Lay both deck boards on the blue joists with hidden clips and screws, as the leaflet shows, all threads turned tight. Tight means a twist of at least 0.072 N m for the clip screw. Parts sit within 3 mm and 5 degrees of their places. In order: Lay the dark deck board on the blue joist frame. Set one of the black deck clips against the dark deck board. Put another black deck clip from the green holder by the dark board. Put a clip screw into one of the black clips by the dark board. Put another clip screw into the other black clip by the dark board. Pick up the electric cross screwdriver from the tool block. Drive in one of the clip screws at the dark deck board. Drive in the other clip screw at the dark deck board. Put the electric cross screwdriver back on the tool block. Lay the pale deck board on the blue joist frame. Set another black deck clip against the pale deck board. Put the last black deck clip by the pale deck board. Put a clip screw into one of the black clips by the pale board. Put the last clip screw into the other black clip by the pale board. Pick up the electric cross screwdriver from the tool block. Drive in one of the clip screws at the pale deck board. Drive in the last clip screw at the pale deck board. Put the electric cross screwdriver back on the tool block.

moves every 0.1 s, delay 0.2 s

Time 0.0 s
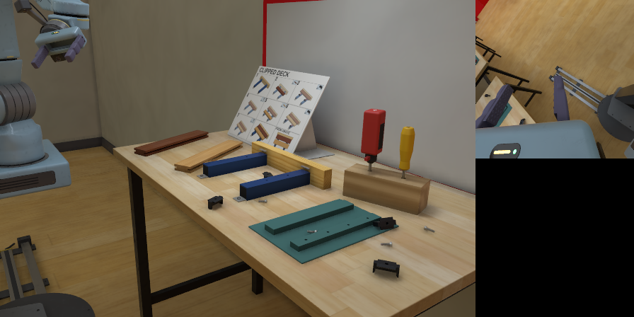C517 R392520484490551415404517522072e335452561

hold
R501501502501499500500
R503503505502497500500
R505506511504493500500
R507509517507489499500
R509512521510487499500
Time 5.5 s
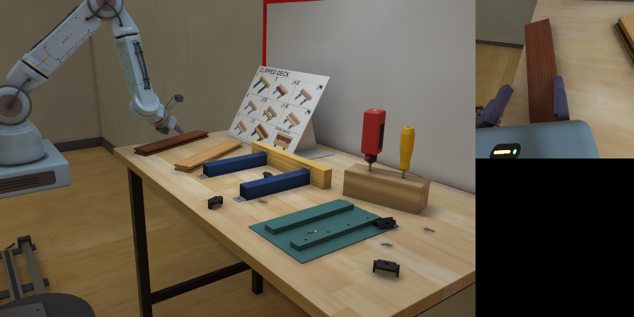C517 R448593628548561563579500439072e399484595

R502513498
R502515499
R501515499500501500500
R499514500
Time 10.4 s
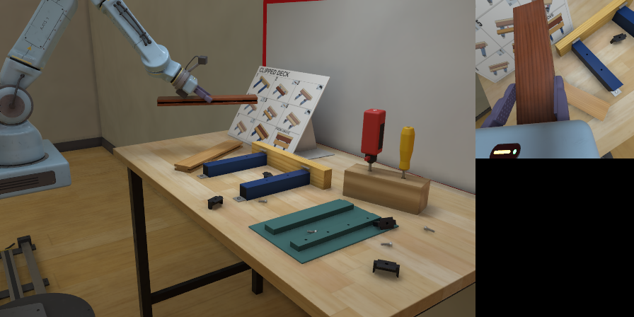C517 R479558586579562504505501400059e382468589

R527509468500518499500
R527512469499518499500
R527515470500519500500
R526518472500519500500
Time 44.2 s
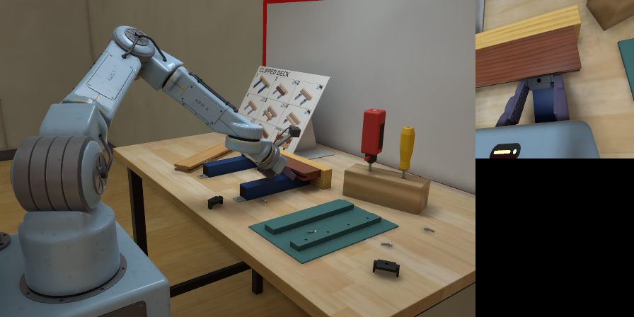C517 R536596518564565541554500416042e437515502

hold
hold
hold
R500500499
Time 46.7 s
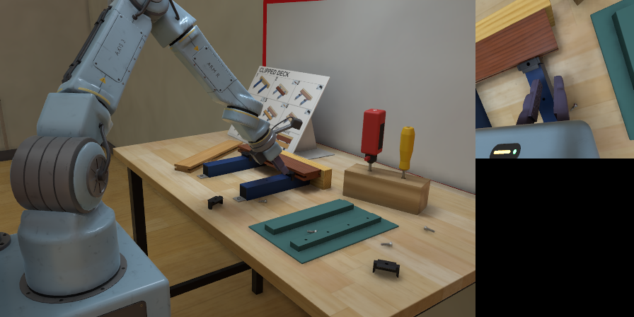C517 R530590509554581522538500408021e449488484

R498499497498504505500
R496500497498505506500
R494502495498507509500e526497480
R494502491497509513500e528499478
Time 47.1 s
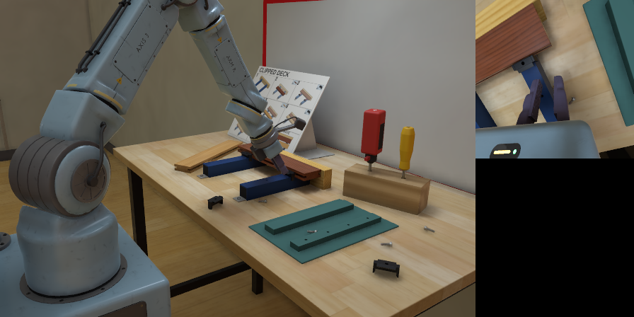C517 R529590507547587515531500405021e467480468

R492502491497511515500e530501476
R492501492497511516500e528503478
R492501492498511516500e525505481
R492501492498511516500
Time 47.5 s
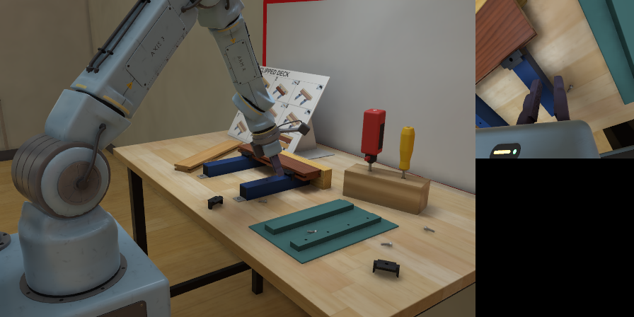C517 R526590505534594507519500402021e479479459

R492501492499511516500
R492501492500511515500
R492501492500511515500
R492501493501511516500
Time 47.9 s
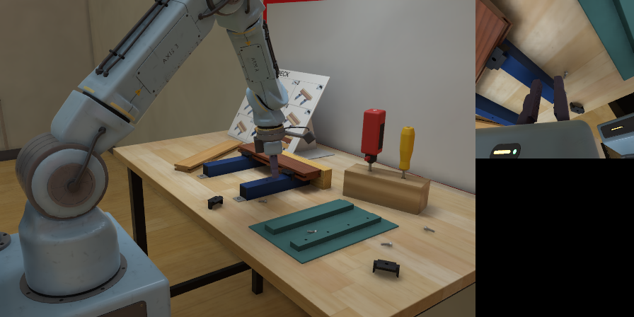C517 R522590501508600500500500400021e489482451

R493501493502512516500
R493500493502512516500
R492500494503511515500
R492499494504511515500
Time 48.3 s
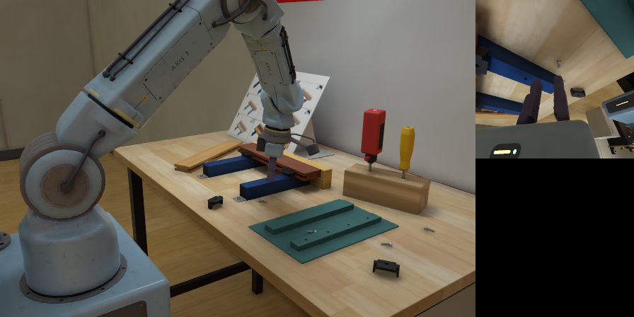C517 R519590497485599503483500402021e497484444

R493499493504511515500
R494500494504510513500
R495500496503508510500
R497499498503505507500
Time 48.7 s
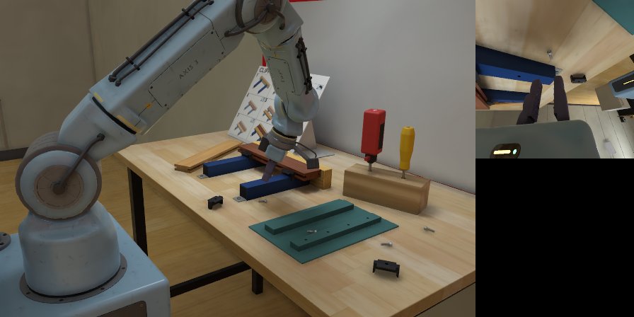C517 R516590495465593513466500406021e504488436

R499500499
R500500499500501501500
hold
hold
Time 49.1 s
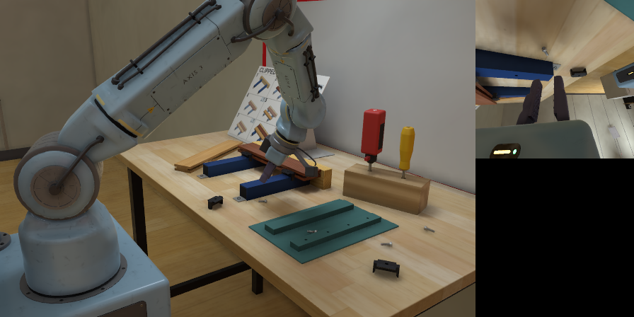C517 R514590494459589518461500408021e507490431

R500505500
R500512500500499500500
R500520501
R501525501500499500500
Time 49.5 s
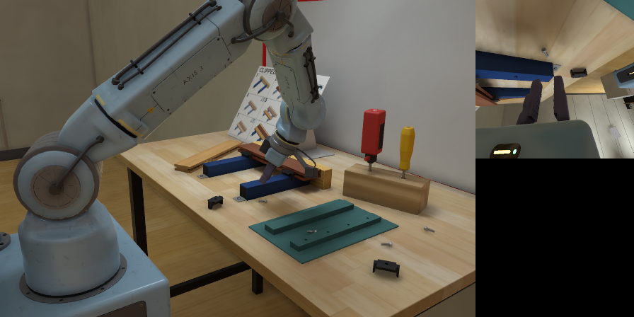C517 R514591494458589518460500408021e508490432

R501522500
R501515500
R500507500
hold
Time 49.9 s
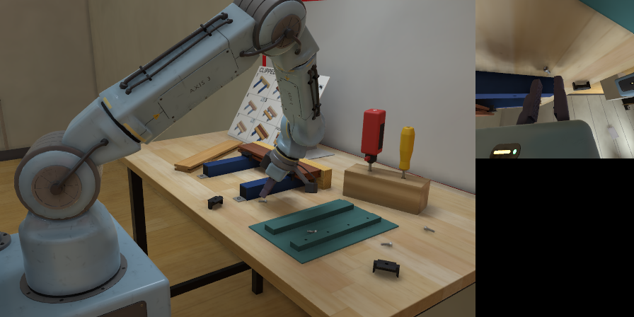C517 R515601494458589517462500408021e511496434

hold
hold
R500500500500499500500
R500501500
R501504501
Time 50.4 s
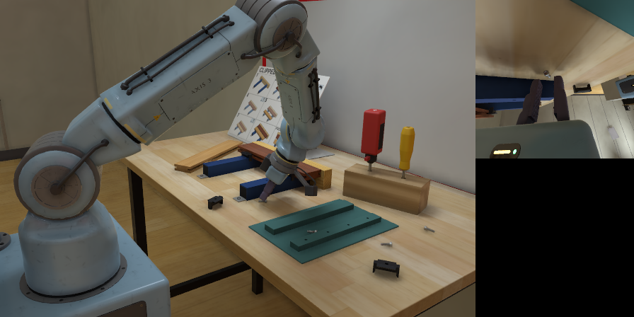C517 R515602494458589517462500408021e512498434

R501506502
R501507502
R501506502
R501503503
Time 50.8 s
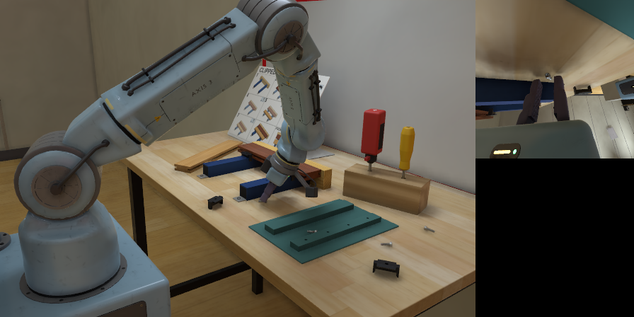C517 R515603495458589517462500407021e513499435

R501500503
R501500502
hold
hold
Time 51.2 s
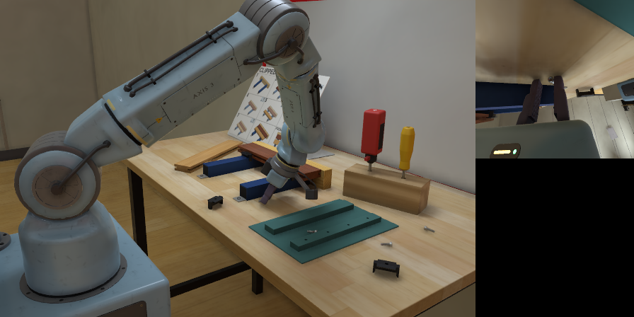C517 R515605496458589517462500407021e513500436

R500500500500500500479
hold
hold
hold
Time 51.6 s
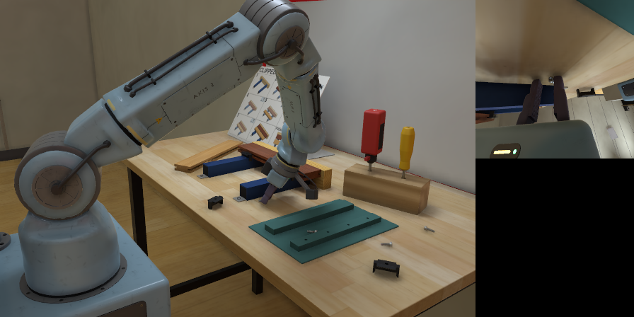C517 R515605496458589517462500407019e514501436

hold
hold
hold
hold
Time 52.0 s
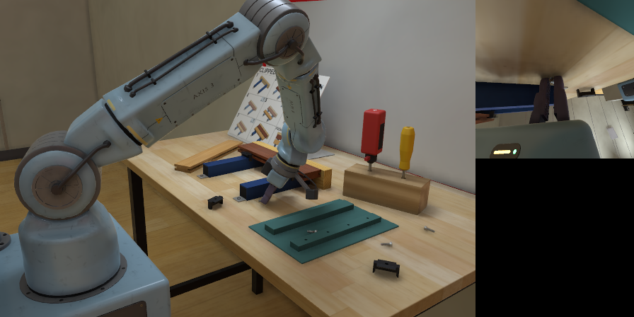C517 R515605496458589517462500407008e514501436

R500496500
R500491499
R500485499
R500481500
R499484500
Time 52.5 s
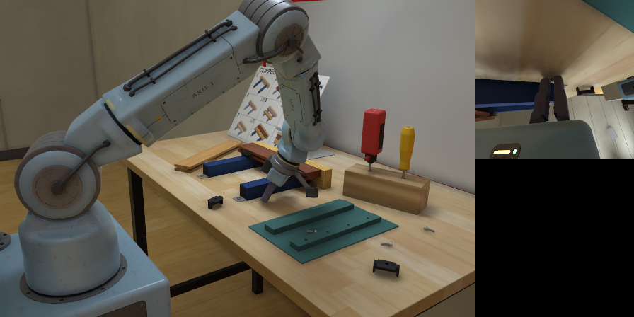C517 R515603496458589517462500407007e513499436

R499489500
R500495500
hold
hold
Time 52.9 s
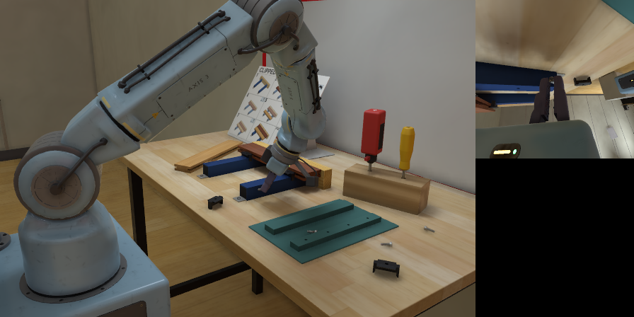C517 R515596496458589517462500407007e510495434

R499494503
R498487507500499498500
R496480516498496494500
R494478523496493490500
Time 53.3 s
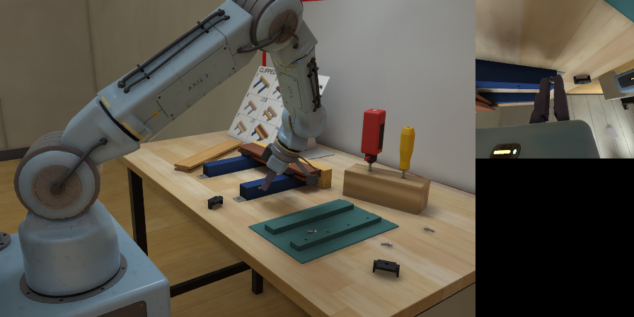C517 R515595496458589517462500407007e510494434

R493481526496491487500
R494486524496490485500
R495490522496489484500
R496492521497489484500
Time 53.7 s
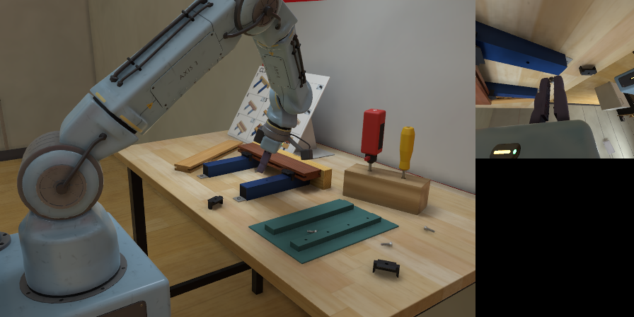C517 R513586505469595510471500404007e501488442

R496494520497489484500
R497495519498490484500
R496496519499490484500
R497497519500489484500
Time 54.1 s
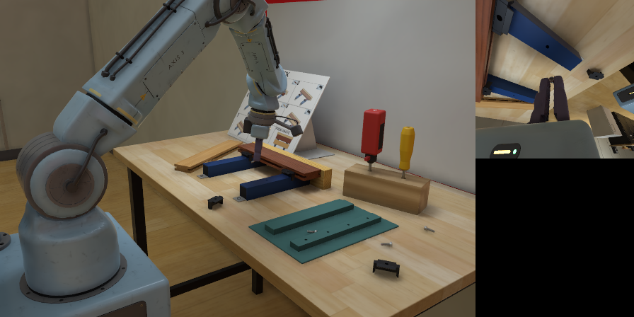C517 R511583514492600501488500401007e490484453

R497497519500489484500
R497498519501490483500
R496498519501490484500
R497498519502489484500
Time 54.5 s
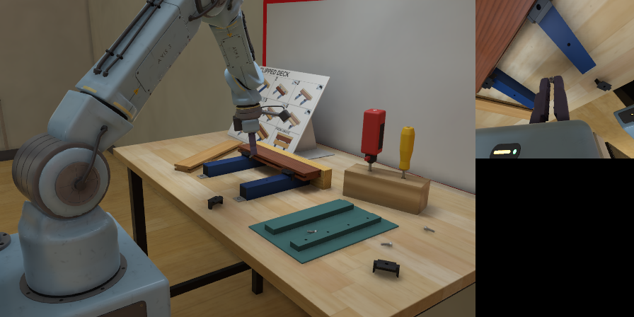C517 R510581522516599501504500400007e480482461

R497498519503489484500
R496498520503490484500
R496499521504490484500
R496500522505489484500
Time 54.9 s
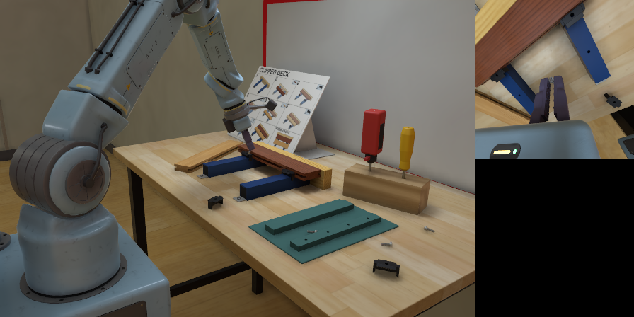C517 R509581531538592508520500402007e469481468

R496500522505489485500
R495501524506490485500e464508522
R494503527507490485500
R492504529507489485500
